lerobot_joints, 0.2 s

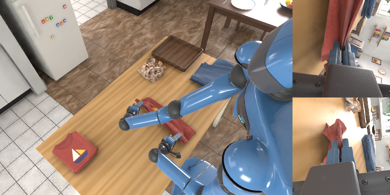R joints -18 40 29 -63 -102 37, 580 -260 66, -8 -94 -34, -18 -32 93, 7. L joints -26 -3 90 69 -89 -3, 287 -117 49, -41 -84 -36, -17 -32 93, 7. Torso joints 703. Base. Camera 265 480 1213, 21 -56 -80, -95 -31 -2
{"right_j1.pos": -17.7, "right_j2.pos": 39.9, "right_j3.pos": 28.6, "right_j4.pos": -62.9, "right_j5.pos": -102.0, "right_j6.pos": 37.0, "right_grip.pos": 8, "left_j1.pos": -26.1, "left_j2.pos": -3.4, "left_j3.pos": 90.5, "left_j4.pos": 68.8, "left_j5.pos": -88.7, "left_j6.pos": -3.5, "left_grip.pos": 7, "t1.pos": 703.2, "forward.pos": 0.0, "left.pos": 0.0, "turn_left.pos": 0.0}

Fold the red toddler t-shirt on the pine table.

{"right_j1.pos": -17.9, "right_j2.pos": 41.9, "right_j3.pos": 24.3, "right_j4.pos": -59.7, "right_j5.pos": -98.5, "right_j6.pos": 40.6, "right_grip.pos": 8, "left_j1.pos": -25.3, "left_j2.pos": -3.2, "left_j3.pos": 90.0, "left_j4.pos": 66.7, "left_j5.pos": -89.8, "left_j6.pos": -3.9, "left_grip.pos": 8, "t1.pos": 703.2, "forward.pos": 0.0, "left.pos": -0.1, "turn_left.pos": 0.0}
